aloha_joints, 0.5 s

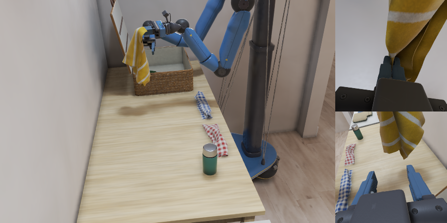R joints -4 22 98 64 -93 -59, 569 19 295, 12 91 -40, 99 -12 1, 60. L joints -12 9 137 -26 -58 -154, 594 191 468, 99 17 0, -17 97 -19, 6. Torso joints 716. Base. Camera 569 1752 926, -5 -86 -52, -99 9 -6
[-0.211, 0.149, 2.392, -0.453, -1.016, -2.696, 0.07, -0.069, 0.385, 1.713, 1.117, -1.618, -1.025, 0.64, 0.716, 0.000, 0.000, 0.000]

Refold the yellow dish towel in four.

[-0.102, 0.080, 2.494, -0.233, -1.014, -2.749, 0.07, -0.150, 0.652, 1.315, 1.138, -1.789, -1.241, 0.64, 0.716, 0.000, 0.000, 0.000]
